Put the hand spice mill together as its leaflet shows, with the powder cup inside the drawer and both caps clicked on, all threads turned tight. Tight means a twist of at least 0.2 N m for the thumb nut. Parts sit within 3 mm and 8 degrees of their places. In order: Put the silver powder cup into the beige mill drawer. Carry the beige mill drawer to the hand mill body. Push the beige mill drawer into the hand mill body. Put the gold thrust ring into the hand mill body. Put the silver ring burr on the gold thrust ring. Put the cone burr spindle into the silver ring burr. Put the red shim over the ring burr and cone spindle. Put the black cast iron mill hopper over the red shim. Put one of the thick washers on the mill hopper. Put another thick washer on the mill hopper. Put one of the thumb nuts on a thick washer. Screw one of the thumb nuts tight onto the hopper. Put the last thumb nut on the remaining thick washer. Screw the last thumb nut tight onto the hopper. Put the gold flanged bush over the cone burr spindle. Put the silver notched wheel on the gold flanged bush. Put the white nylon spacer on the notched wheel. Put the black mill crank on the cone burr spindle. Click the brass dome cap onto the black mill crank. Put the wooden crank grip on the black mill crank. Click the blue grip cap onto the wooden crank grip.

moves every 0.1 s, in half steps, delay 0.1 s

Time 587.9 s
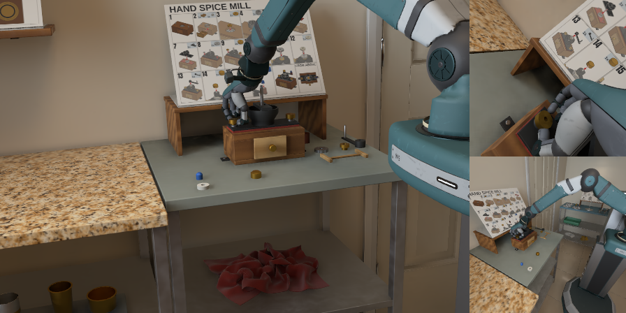C516 R496587617501600500449501586017t514524607i517568608m506543574e550488529

R499502471t503502499
R537502494500504500500
R553496519500508500500
R531500534
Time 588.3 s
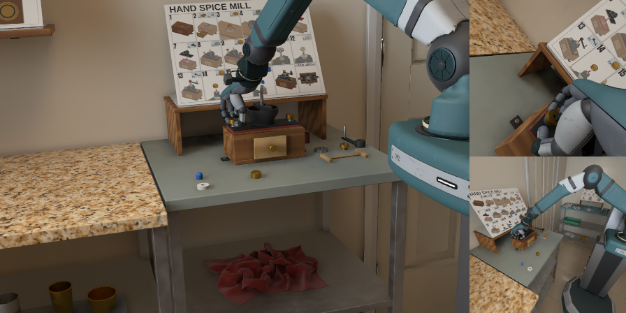C516 R498587614500600500450500587017t517526606i517571609m506543574e551485528

R500502532
R464500508500496500500
R449500480500492500500
R468498464
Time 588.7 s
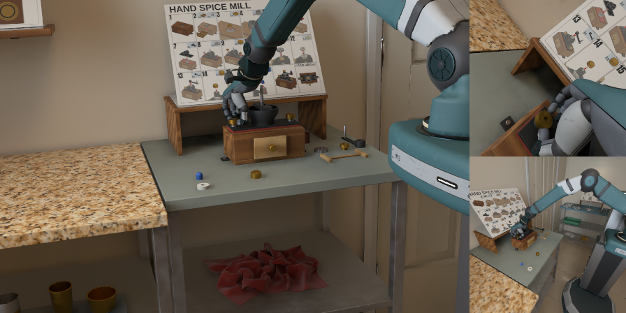C516 R497587618501600499450501587017t514524607i517568608m506543574e551488530

R499500471
R537502494500504500500
R553498519500508500500
R531500534500508500500
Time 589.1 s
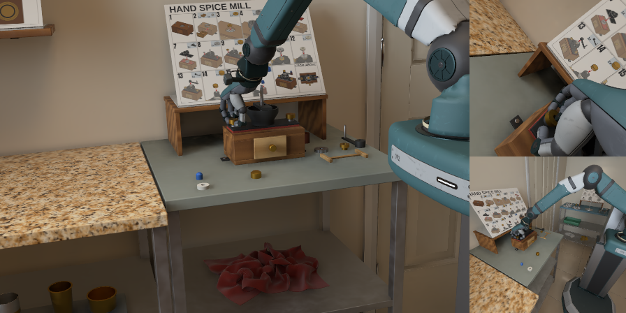C516 R500587615501600500451500587016t517526606i517571608m506543574e552485528

R500502532
R464500508500496500500
R449500480500490500500
R468498464
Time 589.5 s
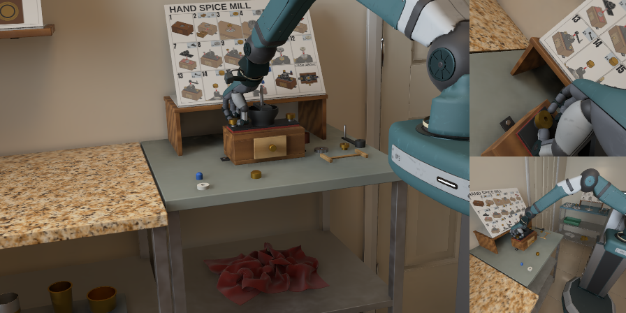C516 R496587617500600500450501586017t515524607i517568608m506543574e550488529

R498500470
R537502494500504500500
R554498521500508500500
R531502534
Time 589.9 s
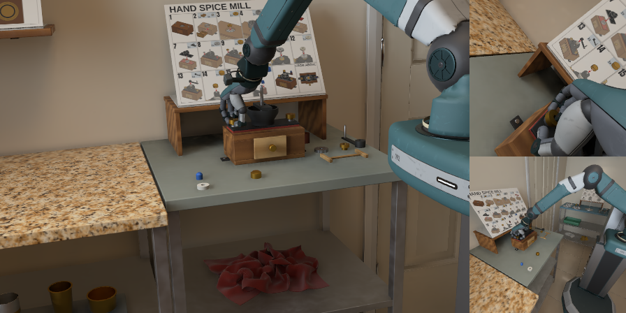C516 R498587615500600501450499587017t517526606i517571608m506543574e551485528

R497502531
R464500508500496500500
R450500481500492500500
R466498473
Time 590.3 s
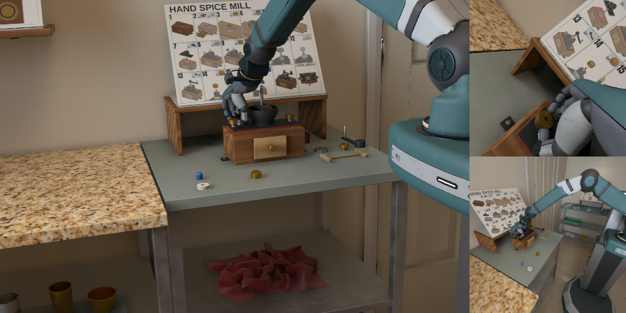C516 R496587617501600500449501586017t515524607i517568608m506543574e550488529

R491500484
R516500499500502500500
R526498506500504500500
R517498507
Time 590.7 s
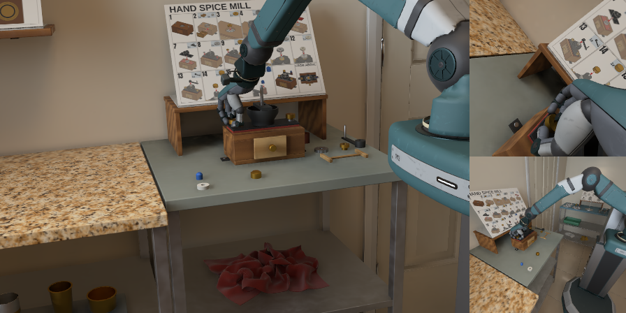C516 R496587616500600500449500586015t517526606i517568608m506543574e550487528

hold
hold
hold
hold
R489500495500498500500
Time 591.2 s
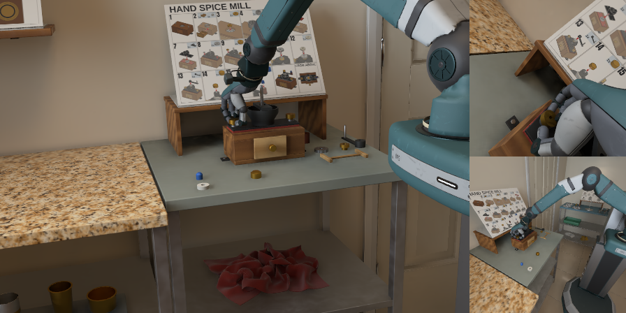C516 R497587616500600500450500587015t517526606i517568608m506543574e551486529

R481500487
R486500480500498500500
R500500483
R528500502500504500500
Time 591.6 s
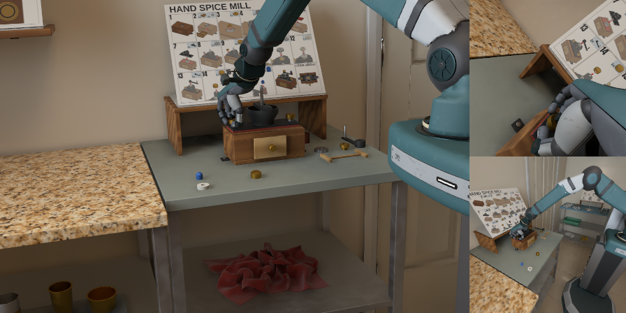C516 R495587613500600500449500586015t517526606i517568608m506543574e551485527

R546500524500508500500
R532502536
R500500532
R463500506500496500500
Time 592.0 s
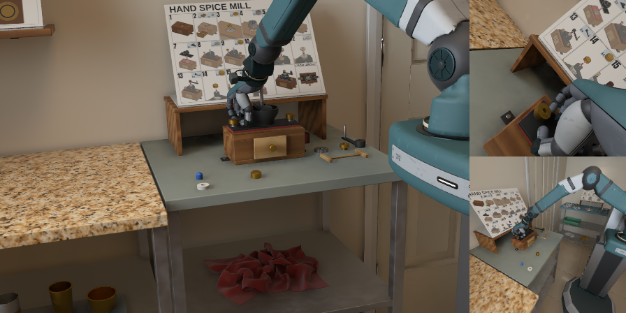C516 R500587619500600500452500588015t517526606i517568608m506543574e552487530

R449502480500492500500
R470500465
R499502471
R537500494500504500500
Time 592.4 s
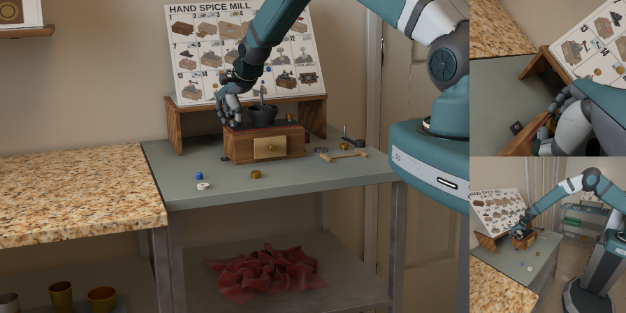C516 R494588614500600500449500586015t517525606i517568608m506543574e550487528

R553496519500508500500
R531502534
R499502533
R464500508500496500500
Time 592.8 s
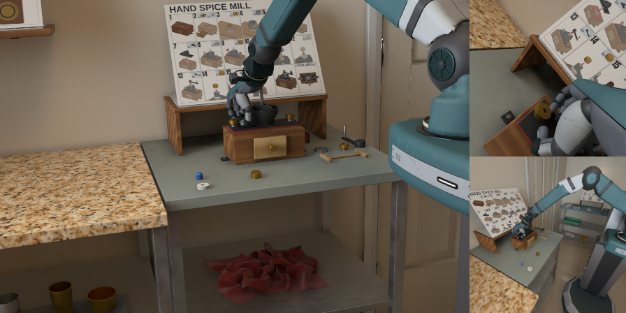C516 R500588619500600500452500588015t517526606i517568608m506543574e552487530

R451500478500492500500
R469498463
R499500471
R535502495500504500500
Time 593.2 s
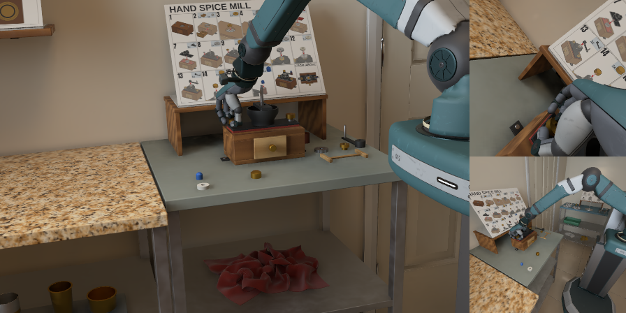C516 R494588614500600500449500586015t517525606i517568608m506543574e550487528

R551498520500508500500
R531502534
R502502530
R466498507500496500500
